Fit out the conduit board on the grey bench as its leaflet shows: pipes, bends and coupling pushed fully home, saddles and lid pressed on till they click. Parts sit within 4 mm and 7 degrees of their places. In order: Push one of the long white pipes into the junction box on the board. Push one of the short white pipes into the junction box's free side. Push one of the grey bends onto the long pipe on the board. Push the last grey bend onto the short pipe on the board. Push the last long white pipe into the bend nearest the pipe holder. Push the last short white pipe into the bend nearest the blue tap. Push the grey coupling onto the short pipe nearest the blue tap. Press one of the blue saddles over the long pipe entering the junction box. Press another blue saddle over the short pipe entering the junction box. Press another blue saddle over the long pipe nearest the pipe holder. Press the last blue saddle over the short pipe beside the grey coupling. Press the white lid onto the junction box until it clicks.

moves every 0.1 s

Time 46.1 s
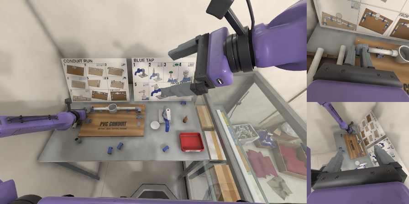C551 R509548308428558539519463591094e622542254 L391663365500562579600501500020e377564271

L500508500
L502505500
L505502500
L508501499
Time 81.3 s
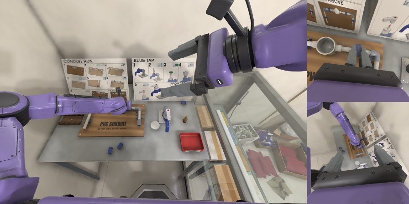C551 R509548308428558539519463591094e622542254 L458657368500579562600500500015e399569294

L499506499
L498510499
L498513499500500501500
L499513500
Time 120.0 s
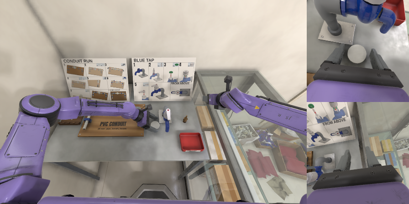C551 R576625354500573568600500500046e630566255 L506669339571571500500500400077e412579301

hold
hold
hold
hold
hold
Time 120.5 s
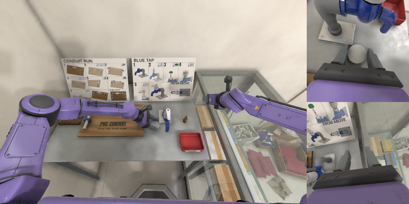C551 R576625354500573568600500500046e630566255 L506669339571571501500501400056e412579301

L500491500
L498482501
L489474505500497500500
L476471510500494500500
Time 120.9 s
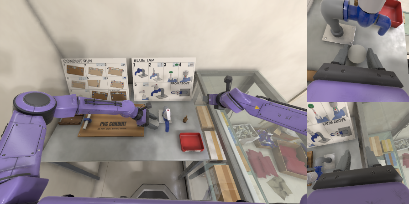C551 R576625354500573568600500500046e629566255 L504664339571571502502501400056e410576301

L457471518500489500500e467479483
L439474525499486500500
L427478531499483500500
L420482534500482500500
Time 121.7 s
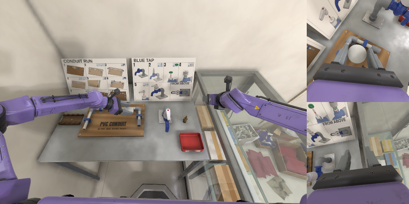C551 R576625354500573568600500500046e629566255 L462653358566571525535500406056e388568286

L418500534500484500500e480508479
L424503532500486500500e486510485
L438504526500489501500e491509490
L454505519500492501500
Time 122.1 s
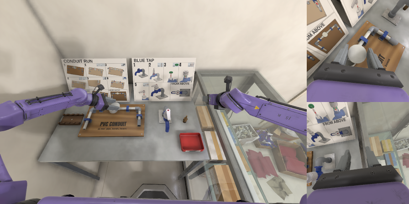C551 R576625354500573568600500500046e630566255 L440654367562571534548500412056e383571280

L472504512
hold
hold
hold
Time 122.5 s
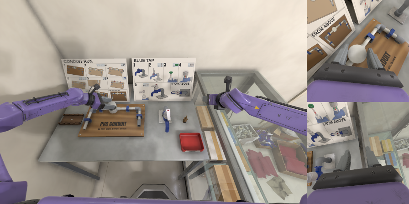C551 R576625354500573568600500500046e630566255 L434655369561571536550501414056e382573280

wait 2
L501503500
L501506500500500499500
L501509500
L500511501
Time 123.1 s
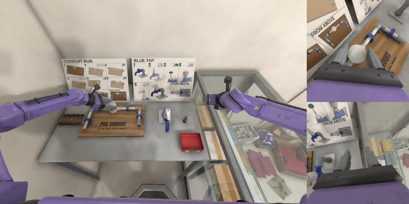C551 R576625354500573568600500500046e629566255 L434656370561571536550500414056e383574280

L500512500
L500512500
L500511500
L500509500
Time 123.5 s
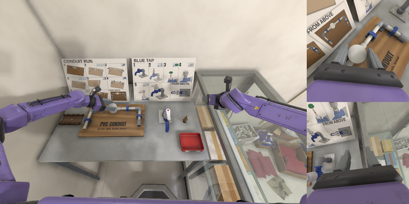C551 R576625354500573568600500500046e630566255 L434660370561570536550500414056e384576281

L500508500
L500510500
hold
hold
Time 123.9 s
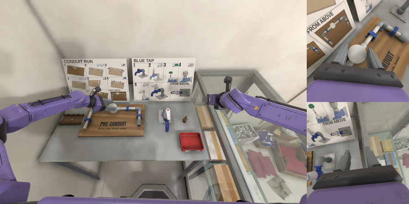C551 R576625355500573568600500500046e629566256 L434660371562570536550500414056e384577282

hold
hold
L500504500
L500499499
L500498499
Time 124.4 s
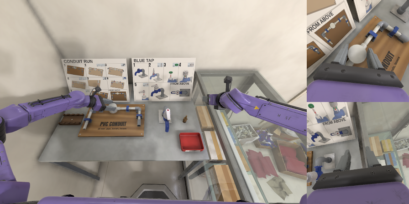C551 R576625354500573568600500500046e629566255 L434660370561570536550500414056e383576282

hold
hold
hold
hold
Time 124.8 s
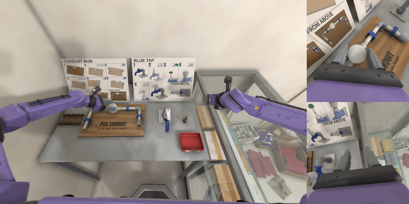C551 R576625354500573568600500500046e630566255 L434659370561571536550500414056e383575281

hold
L500493501
L500487500
L500487500
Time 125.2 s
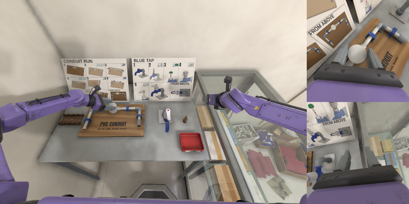C551 R576625354500573568600500500046e630566255 L434657370561570536550500414056e383575281

hold
L501496500
hold
hold
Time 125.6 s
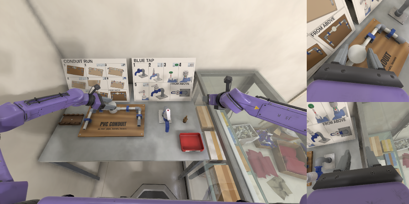C551 R576625354500573568600500500046e630566255 L435656370561571536550500414056e383573280

hold
L500501500
L500503500
L500506500
L500509500
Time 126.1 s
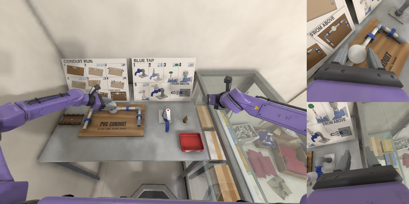C551 R576625354500573568600500500046e630566255 L435657370561571536550500414056e383574281

L500511500
L500511500
L500511500
L500510499
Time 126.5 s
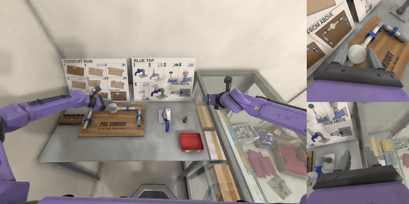C551 R576625354500573568600500500046e630566255 L434660370561570536550500414056e384576282

L500511500
L500511500
hold
hold
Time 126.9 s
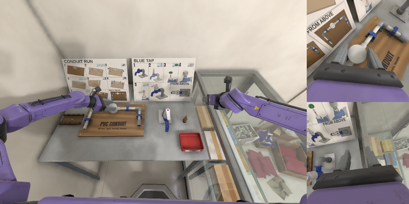C551 R576625355500573568600500500046e629566256 L434660371562570536550500414056e384576283

hold
hold
L500505500
L500499500
L500498500
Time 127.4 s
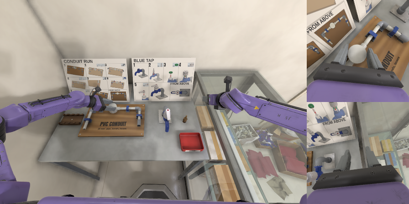C551 R576625354500573568600500500046e629566256 L434660370561570536550500414056e384576282

hold
hold
hold
hold
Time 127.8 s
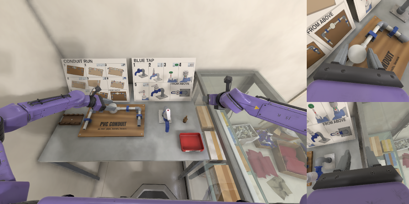C551 R576625354500573568600500500046e630566255 L435659370561571536550500414056e384575281

hold
L500493500
L500488500e497494496
L500487500e497494496
Le498496497
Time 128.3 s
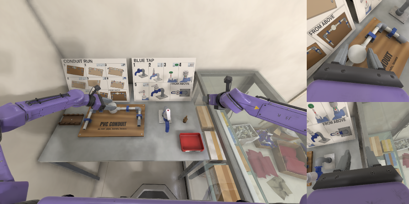C551 R576625354500573568600500500046e630566255 L434657370561571536550500414056e383574281

hold
hold
hold
L501502500
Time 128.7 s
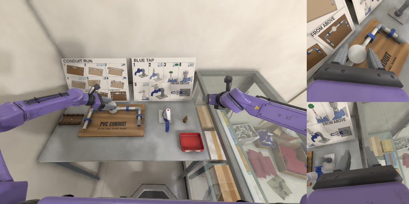C551 R576625354500573568600500500046e630566255 L434656370561571536550500414056e383573280

L501505500499500500500
L501507500
L500508500
L500507500
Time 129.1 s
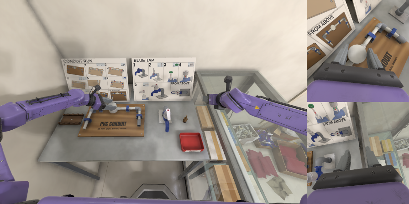C551 R576625354500573568600500500046e629566255 L435657370561571535550499414056e383574281

L500505500
L500503500
L500501500500500500515
hold
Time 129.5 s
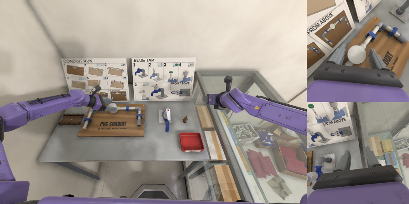C551 R576625354500573568600500500046e630566255 L435658370561571535550499414071e384575282

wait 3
L500501500
L500502500500500500475
hold
hold
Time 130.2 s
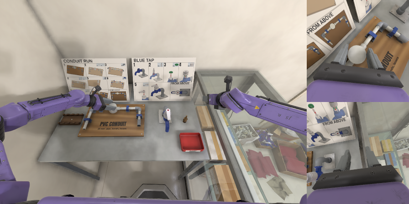C551 R576625354500573568600500500046e630566255 L435659370561571535550499414056e384575282

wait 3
L500505499
L500509499
L500511499
L500514499
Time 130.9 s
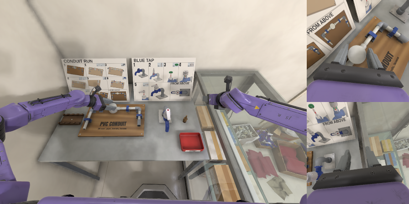C551 R576625355500573568600500500046e629566256 L435659370562570536550500414056e384575282

hold
hold
L500513499499500501500
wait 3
L500506500
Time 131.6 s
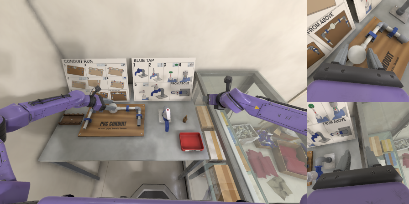C551 R576625355500573568600500500046e629566256 L434659371562570536551500414056e384576283

L500499500
L500498500
hold
hold
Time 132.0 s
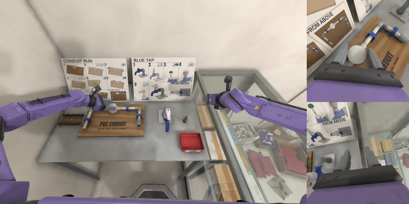C551 R576625354500573568600500500046e630566255 L435659369561571535550499414056e384574281

hold
hold
hold
L500498500500500500515
hold
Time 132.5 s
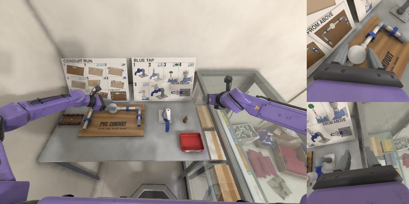C551 R576625354500573568600500500046e630566255 L435659370561571535550499414058e384574281

hold
L500500499
L500496500
L500487500e496495495
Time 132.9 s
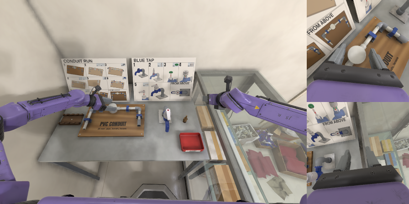C551 R576625354500573568600500500046e630566255 L435658370561571535550499414071e384574282

L498477498500496500500
L495467493500490501500
L491462488499481502500
L487460483499473502500
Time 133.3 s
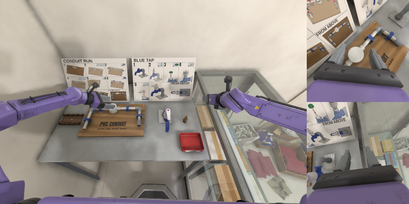C551 R576625354500573568600500500046e630566255 L434650368557571540557500418071e381568277

L486461479499467501500
L484464476499464501500
L481469475498464501500
L478479478498469501500
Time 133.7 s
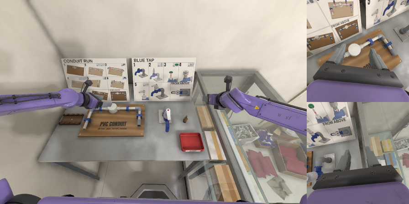C551 R576625354500573568600500500046e630566255 L430639362540573556582500442071e383547271

L479487483499477501500
L484495489499486501500
hold
L496501498
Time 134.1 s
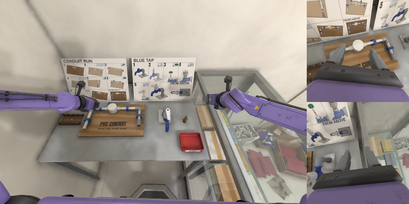C551 R576625354500573568600500500046e629566255 L425636358528573562591500460071e390534270

hold
hold
hold
hold
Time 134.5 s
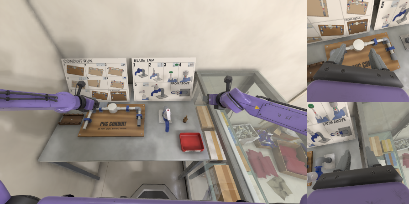C551 R576625354500573568600500500046e629566255 L425636358527574562592500460071e390534270

hold
hold
hold
hold
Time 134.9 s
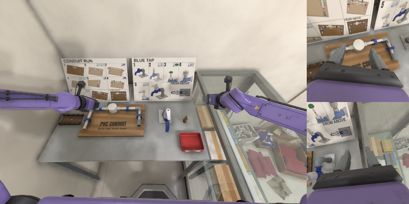C551 R576625354500573568600500500046e630566255 L425636358527574562592500460071e391534270

hold
hold
hold
hold
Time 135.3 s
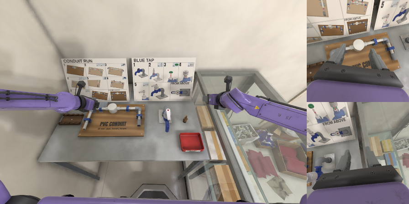C551 R576625354500573568600500500046e630566255 L425636358527574562592500460071e391534270

hold
hold
hold
hold
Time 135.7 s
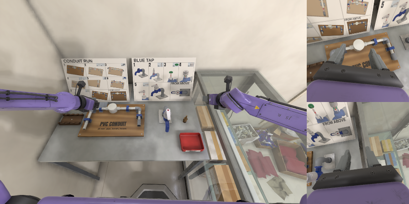C551 R576625354500573568600500500046e630566255 L425636358527574562592500460071e391534270

done
